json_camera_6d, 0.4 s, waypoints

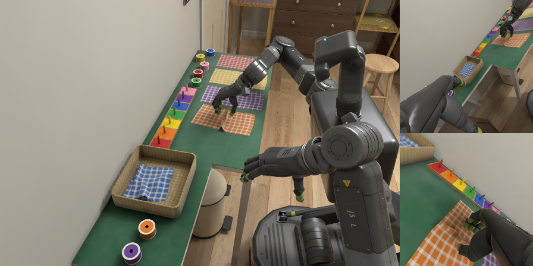R 105 -86 1202, 2 75 66, -96 -16 21, 38, tips 15 21 124, 21 74 126, 4 74 126, -13 75 122, -27 76 109. L 167 114 643, 1 74 67, 81 39 -45, 96, tips 15 12 123, 21 -106 124, 4 -106 125, -13 -107 122, -28 -104 102. Base. Camera 1598, -1 -75 -67
{"right": {"position": [0.105, -0.086, 1.202], "rotation": [-0.268, 0.639, -0.721, -0.963, -0.161, 0.215], "gripper": 0.038, "thumb": [0.015, 0.021, 0.124], "index": [0.021, 0.074, 0.126], "middle": [0.004, 0.074, 0.126], "ring": [-0.013, 0.075, 0.122], "little": [-0.027, 0.076, 0.109]}, "left": {"position": [0.167, 0.114, 0.643], "rotation": [0.593, -0.542, 0.596, 0.805, 0.391, -0.446], "gripper": 0.096, "thumb": [0.015, 0.012, 0.123], "index": [0.021, -0.106, 0.124], "middle": [0.004, -0.106, 0.125], "ring": [-0.013, -0.107, 0.122], "little": [-0.028, -0.104, 0.102]}, "base": [0.000, 0.000, 0.000]}

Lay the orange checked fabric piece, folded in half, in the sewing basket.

{"right": {"position": [0.105, -0.080, 1.207], "rotation": [-0.292, 0.641, -0.710, -0.956, -0.178, 0.233], "gripper": 0.039, "thumb": [0.015, 0.020, 0.124], "index": [0.021, 0.074, 0.126], "middle": [0.004, 0.074, 0.126], "ring": [-0.013, 0.075, 0.122], "little": [-0.027, 0.076, 0.109]}, "left": {"position": [0.166, 0.114, 0.643], "rotation": [0.592, -0.543, 0.595, 0.806, 0.391, -0.445], "gripper": 0.096, "thumb": [0.015, 0.012, 0.123], "index": [0.021, -0.106, 0.124], "middle": [0.004, -0.106, 0.125], "ring": [-0.013, -0.107, 0.122], "little": [-0.028, -0.104, 0.102]}, "base": [0.000, 0.000, 0.000]}
